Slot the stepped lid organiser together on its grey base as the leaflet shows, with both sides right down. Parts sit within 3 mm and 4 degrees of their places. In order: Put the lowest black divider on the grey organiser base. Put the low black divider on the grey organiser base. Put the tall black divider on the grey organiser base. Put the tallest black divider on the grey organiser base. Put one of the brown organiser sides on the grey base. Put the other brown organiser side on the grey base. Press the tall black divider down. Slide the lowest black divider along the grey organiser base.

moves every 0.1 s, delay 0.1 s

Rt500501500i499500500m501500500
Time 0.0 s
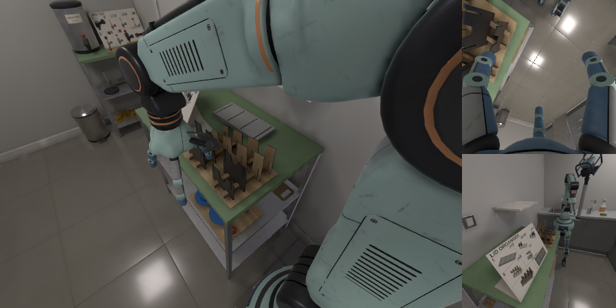C546 R473598324501600500425500434142t500418647i571541647m429541647e536513270

R505501505500502500500t500512500i490494500m510494500
R512502512500504500500
R519504519500508500500t500510499i491495499m509495499
R525505525500512500500t500507499i491495499m509495499
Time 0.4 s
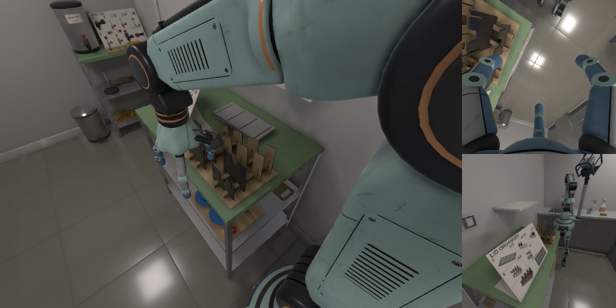C546 R476599327501600500422500438126t500429647i561535647m439535647e536513270

R528505528500515500500t500506500i490495500m510495500
R528505528501517500500t500505500i490494500m510494500
R527506527501517499500t500506500i489494500m511494500
R525506524500518499500t500507500i490494500m510494500
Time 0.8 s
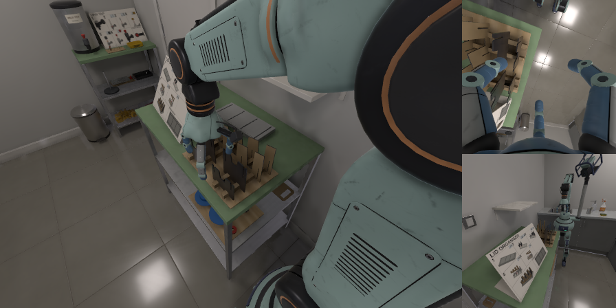C546 R488601339500600499410500457104t500437647i550529647m450529647e535513270

R524506523500518499500t500508500i490494500m510494500
R524505523501518500500t500508500i490494500m510494500
R524505523501518500500t500509500i490494500m510494500
R523506522501517499500t500509500i490494500m510494500
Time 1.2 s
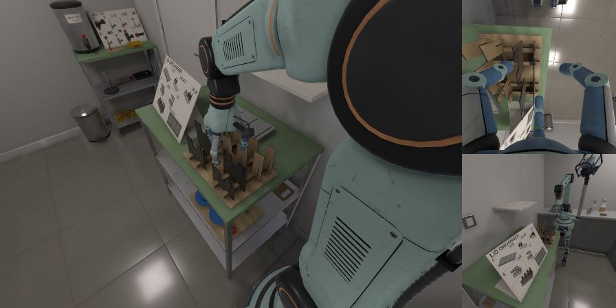C546 R499604349499600499401499484078t500446646i538522647m462522647e533513274

R523506523501517499500t500511500i490494500m510494500
R525506524500518500500t500512500i490494500m511494500
R526506525500518500500t500512500i489494500m511494500
R527507525501517499500t500512500i494497500m505497500
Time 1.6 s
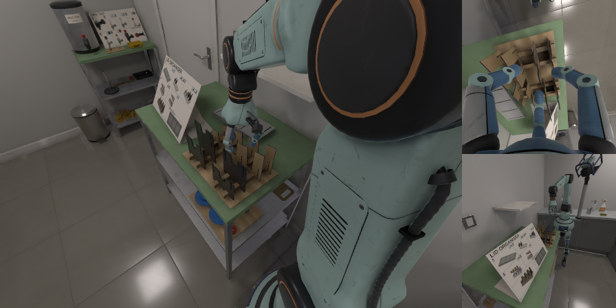C546 R510607360499600499401499511051t500460647i526515647m474515647e531514280

R527507525501516499500t500512500i495497500m505497500
R526507525500514500500t500512500i497498500
R521506522500510500500t500504498i493495497m508495497
R515504517501507499500t500513494i480488489m520488489
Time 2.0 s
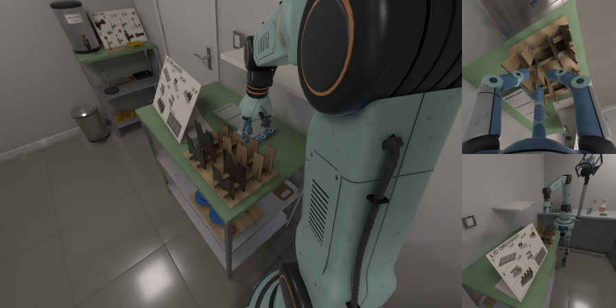C546 R521610371499600499406500533032t500475647i520512647m480512647e531517289

R509502509t500505499i494497498m505497498
Rt500511497i490494495m510494495
R500500500t500496504i511507506m489507506
Rt500495503m490506505
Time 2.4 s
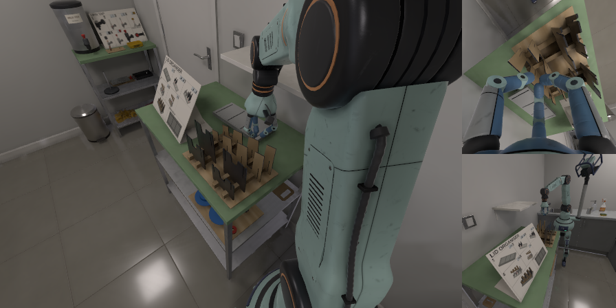C546 R524610374500600500407500537006t500485643i508504641m492504641e532518293

hold
R500501500
Re500494503
Re500488505
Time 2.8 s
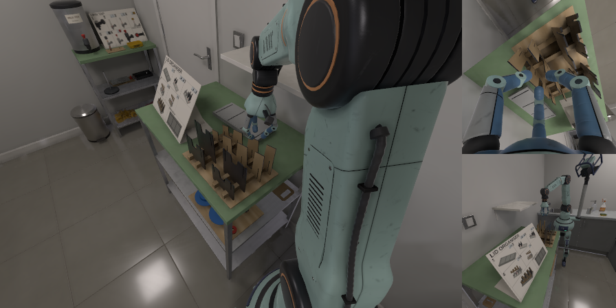C546 R524611374500600500407500537027t500478647i518511647m482511647e532518293

Re500484507
Re500487507
R500500500
R501500499500501500500e500496502
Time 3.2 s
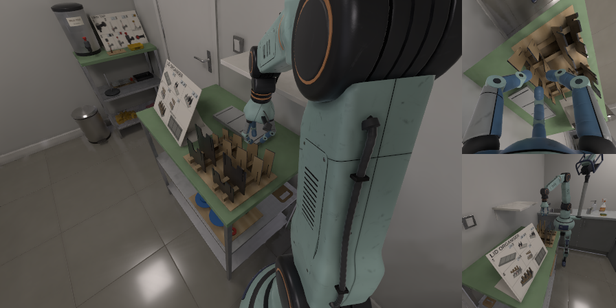C546 R524616375500600500407500537028t500478647i519511647m481511647e532518295

hold
hold
hold
hold
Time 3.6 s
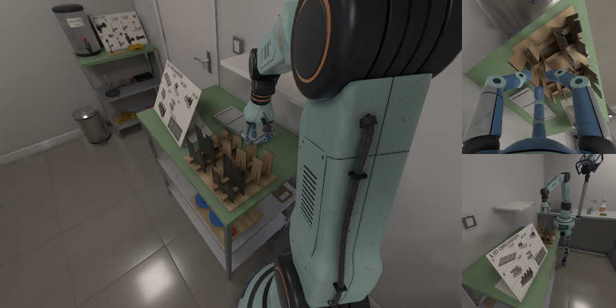C546 R524617375500600500407500538028t500478647i519511647m481511647e531518296

hold
B500502497
B500506492
B500511487
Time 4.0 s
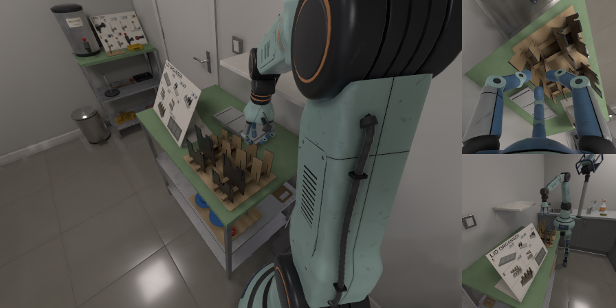C546 R524617375500600500407500538028t500478647i519511647m481511647e531518296

B499516482
B499519477
B500523471
B500526468
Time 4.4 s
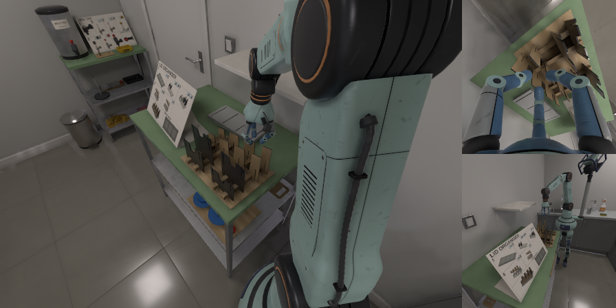C546 R524617375500600500407500538028t500478647i519511647m481511647e532518297

B500529465
B500532461
B499534458
B499536456
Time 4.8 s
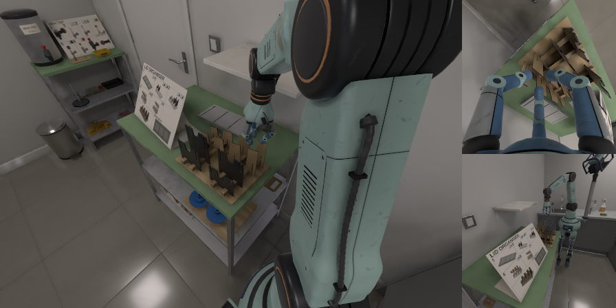C546 R524617375500600500407500538028t500478647i519511647m481511647e532518297

B500537455
B500537454
B500537454
B500537454
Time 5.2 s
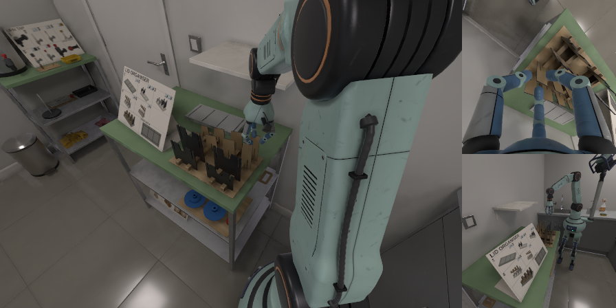C546 R524617375500600500407500538028t500478647i519511647m481511647e532518298

B500535457
B500534459
B500532461
B500529464
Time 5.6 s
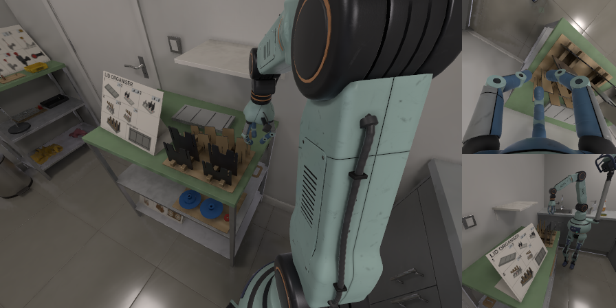C546 R524617375500600500407500538028t500478647i519511647m481511647e532518297

B500527466
R500500500 B499523471
B499520476
B500516481
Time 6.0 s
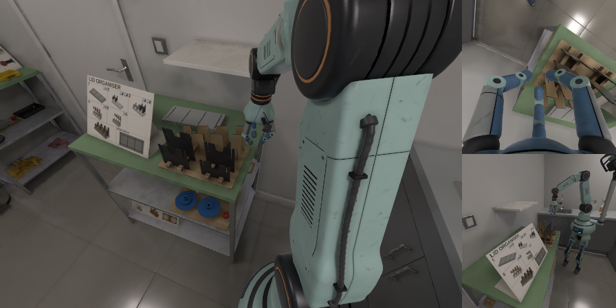C546 R524617375500600500407500538028t500478647i519511647m481511647e532518297

B500511486
B500507492
B500503496
B500501498
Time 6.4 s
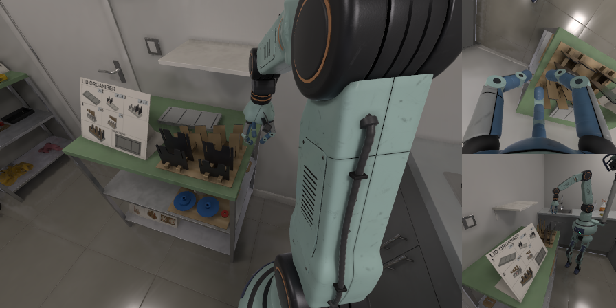C546 R524617375500600500407500538028t500478647i519511647m481511647e532518296

B502502498
B504505496
B505508494
B507510492
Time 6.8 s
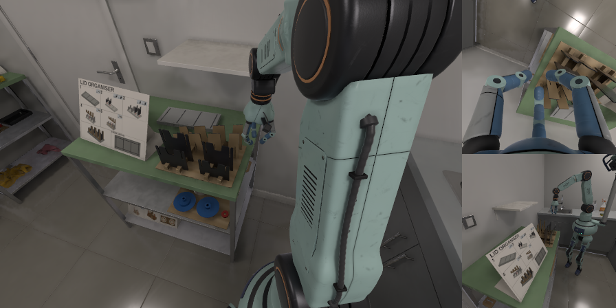C546 R524617375500600500407500538028t500478647i519511647m481511647e531518296

B509512490
B510513489
B511515487
B513517485
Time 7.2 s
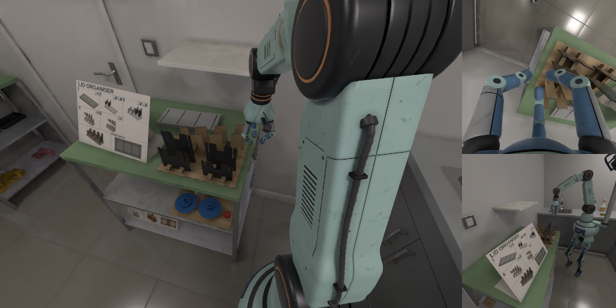C546 R524617375500600500407500538028t500478647i519511647m481511647e532518296

B515519484
B516521482
B517523481
B518524479
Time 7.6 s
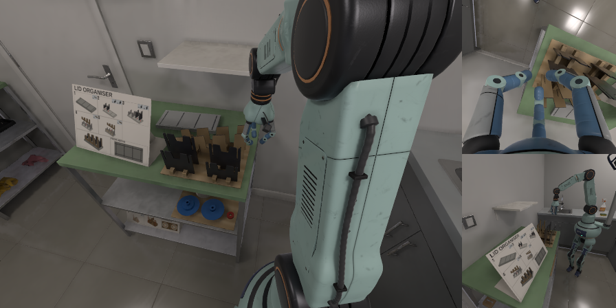C546 R524617375500600500407500538028t500478647i519511647m481511647e533518296

B520526478
B521527476
B522528475
B523530474
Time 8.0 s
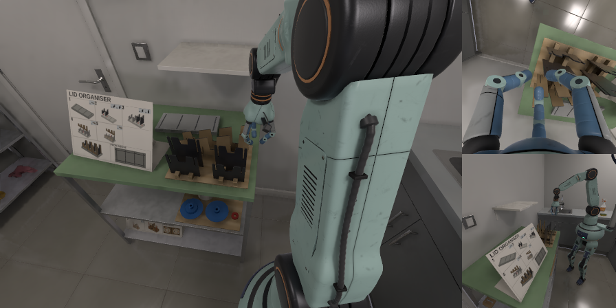C546 R524617375500600500407500538028t500478647i519511647m481511647e533518296

B524531473
B525532472
B527534471
B528535470
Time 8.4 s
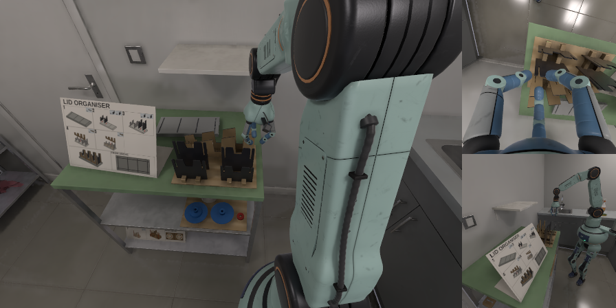C546 R524617375500600500407500538028t500478647i519511647m481511647e533518296

B527535470
B528536469
B529537468
B529537467
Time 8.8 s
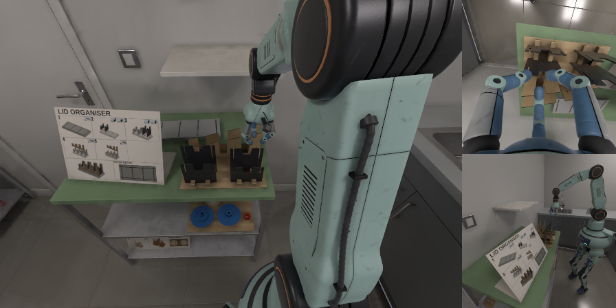C546 R524617375500600500407500538028t500478647i519511647m481511647e533518296

B530538467
B531539466
B531539466
B531540465
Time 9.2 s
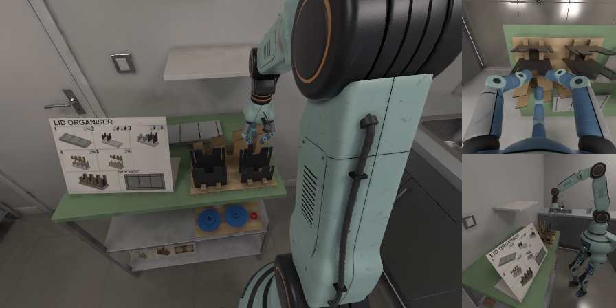C546 R524617375500600500407500538028t500478647i519511647m481511647e534518296

B531539466
B531540466
B531540466
B530538466
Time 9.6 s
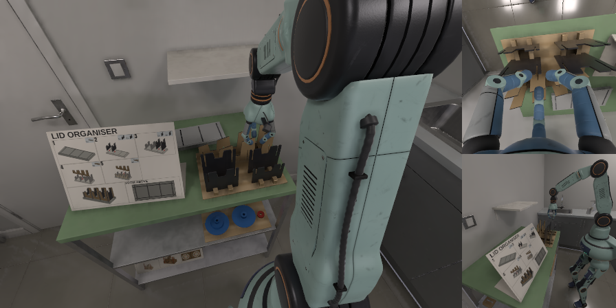C546 R524617375500600500407500538028t500478647i519511647m481511647e534518296

B530538466
B530538467
B530538468
B530538467
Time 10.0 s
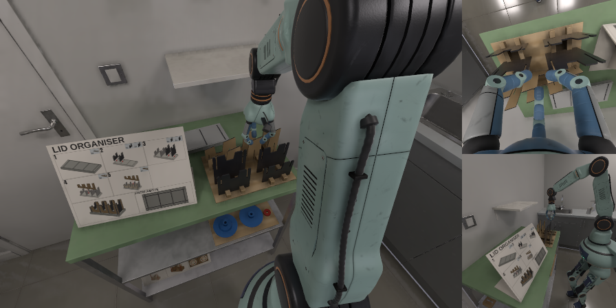C546 R524617375500600500407500538028t500478647i519511647m481511647e533518296

B529537468
B528535469
B527534470
B526533471
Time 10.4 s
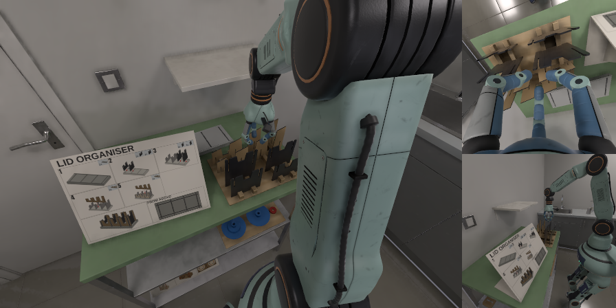C546 R524617375500600500407500538028t500478647i519511647m481511647e534518296

B525533472
B524531473
B523529475
B522528476
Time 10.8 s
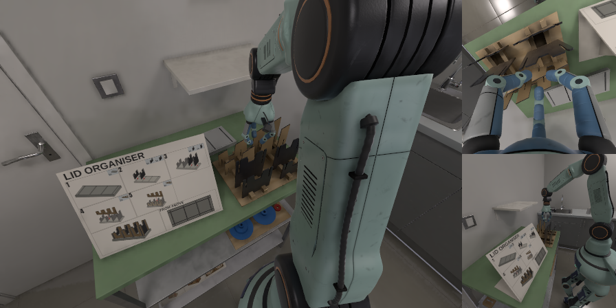C546 R524617375500600500407500538028t500478647i519511647m481511647e533518297

B520527477
B519526477
B518524479
B517522481
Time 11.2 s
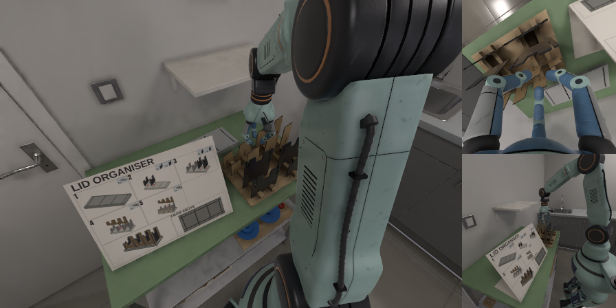C546 R524617375500600500407500538028t500478647i519511647m481511647e533518297

B516520483
B514518484
B512516486
B511515488
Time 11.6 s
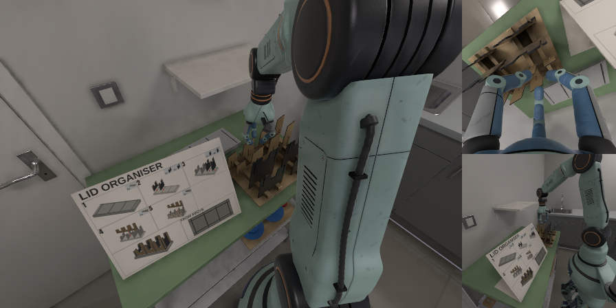C546 R524617375500600500407500538028t500478647i519511647m481511647e533518296

B510513489
B508511491
B506509493
B505507494
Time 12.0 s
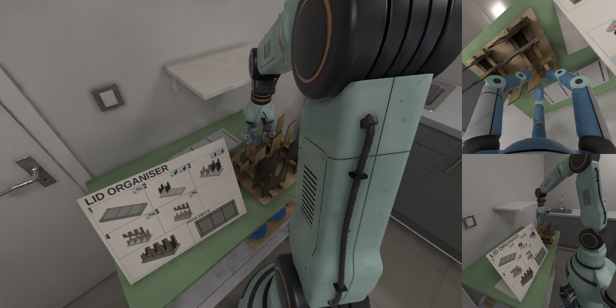C546 R524617375500600500407500538028t500478647i519511647m481511647e532518296

B503504496
B502502498
hold
hold
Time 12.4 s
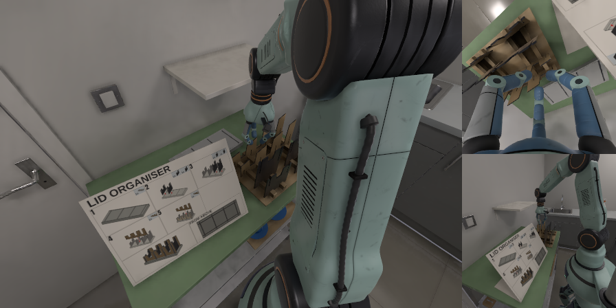C546 R524617375500600500407500538028t500478647i519511647m481511647e531518296

hold
R510501503
R522503507500501500500
R533504512500504500500
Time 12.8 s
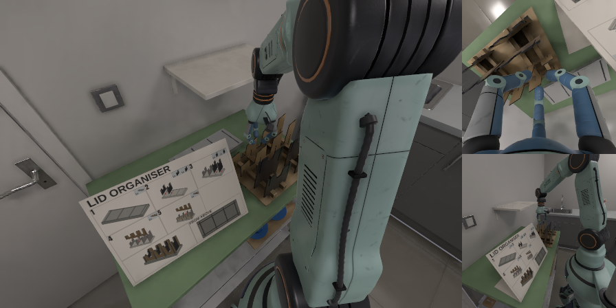C546 R527617376500600500407500538028t500478647i519511647m481511647e532518297

R541504516500508500500
R546505517500511500500
R548506516500514499500
R549507515500515499500
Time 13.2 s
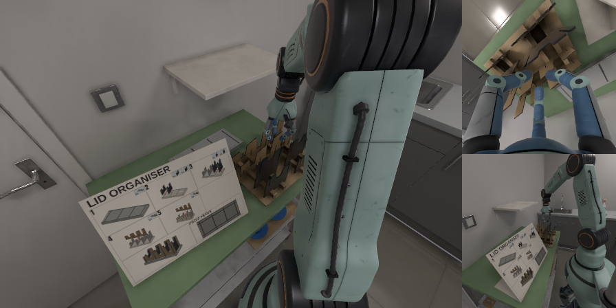C546 R545619382499600500413500550028t500478647i519511647m481511647e536520303

R549507513501515499500
R551508513501515499500
R550508512500514499500
R547509512500512500500
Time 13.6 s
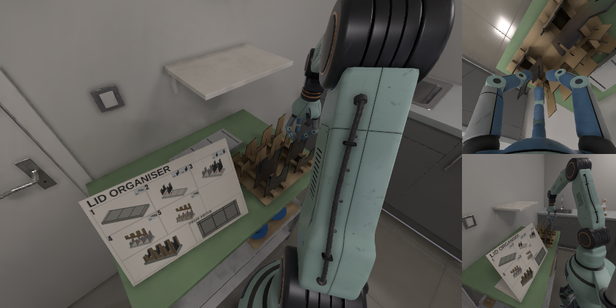C546 R567623388500600500427500568028t500478647i519511647m481511647e544524311

R541509511501509500500
R529508508501506499500
R519507505500503499500
R509504502500501499500
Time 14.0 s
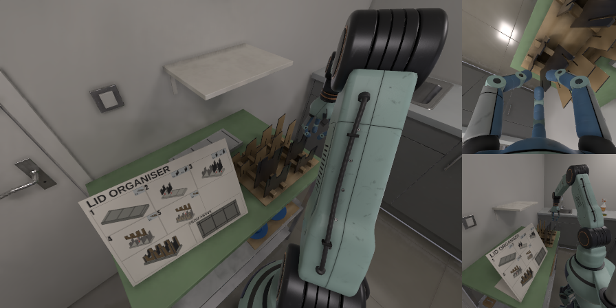C546 R583626392499600500436500577028t500478647i519511647m481511647e552529318

R503501501
hold
hold
hold
R498510501
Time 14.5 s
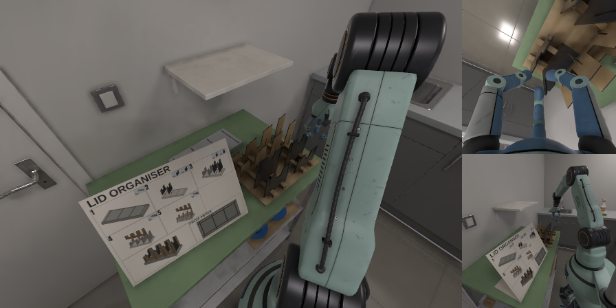C546 R584627393500600500436500577028t500478647i519511647m481511647e554530319

R497521501
R498530501
R499536501
R499539501
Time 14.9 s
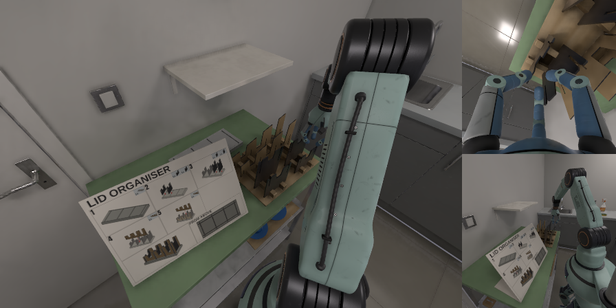C546 R584637393500600500436500577028t500478647i519511647m481511647e554532322

R499540500
R500539500
R501536499
R501527499
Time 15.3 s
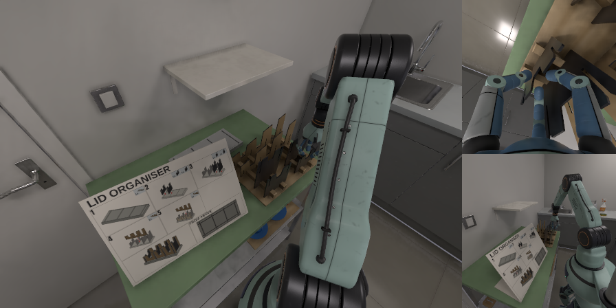C546 R583654393500600500436500577028t500478647i519511647m481511647e556539329

R501518499
R501508499
R500503499
hold
